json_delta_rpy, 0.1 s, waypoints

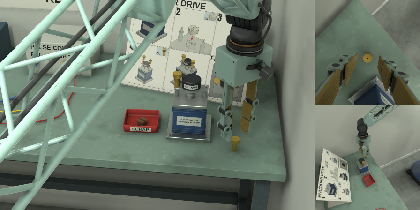R 986 -378 76, 0 0 -100, -64 76 0, 53. Base. Camera -159 -307 909, 82 10 -56, 12 -99 0

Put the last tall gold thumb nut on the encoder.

{"arm": {"position": {"x": -0.8, "y": 0.9, "z": -22.8}, "rotation": {"roll": -0.1, "pitch": -0.2, "yaw": -0.9}, "grip": 0.22}, "base": {"forward": 0.0, "left": -0.6, "turn_left": 0.0}}
